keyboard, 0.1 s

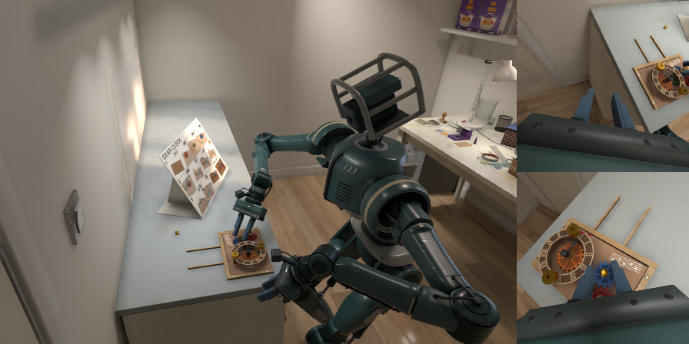R -48 792 959, -35 76 -55, -85 0 53, 31. L 32 722 644, -64 74 21, 31 0 95, 32. Base. Camera 836, 1 49 87, 100 -2 0

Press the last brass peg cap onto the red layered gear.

R> d1 r5 w1
